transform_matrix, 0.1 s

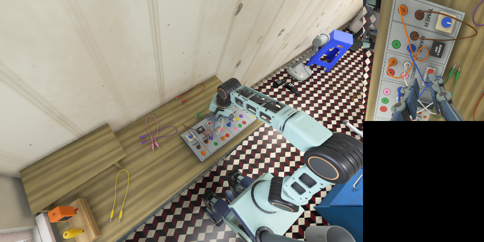R 468 -19 197, 6 -10 -99, 85 52 0, 20. Base. Camera 248 396 952, 36 -30 -88, -58 -81 4
matrix: -0.519 0.852 0.063 0.468 0.846 0.523 -0.100 -0.019 -0.118 0.001 -0.993 0.197; gripper: 0.020
base: 0.000 0.000 0.000

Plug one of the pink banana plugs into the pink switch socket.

matrix: -0.530 0.848 0.017 0.499 0.848 0.530 -0.003 0.033 -0.012 0.013 -1.000 0.200; gripper: 0.019
